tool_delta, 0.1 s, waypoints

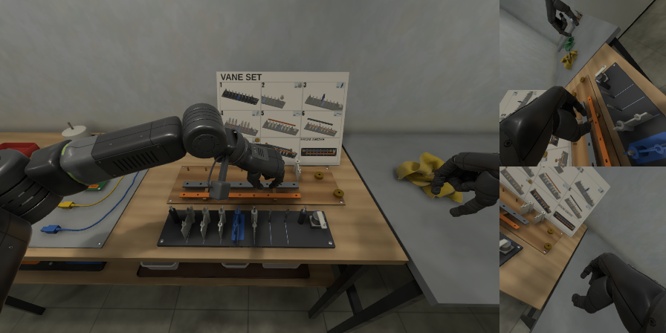R 381 293 231, 1 100 0, 1 0 100, 21, tips 15 21 124, 15 72 125, 6 43 74, -10 40 66, -21 39 59. L 41 351 320, 6 97 25, -99 9 -9, 5, tips 15 -33 124, 16 -61 125, 7 -44 73, -10 -41 65, -22 -39 59. Base. Head 0 32. Camera 1265, 0 67 74, 100 0 0

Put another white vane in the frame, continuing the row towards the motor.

R501500499500500500501t500500500i500500500m500500500r500500500l500500500 L460477514502498499501t500500500i500500500m500500501r500500501l500500499 B500500500 E499499
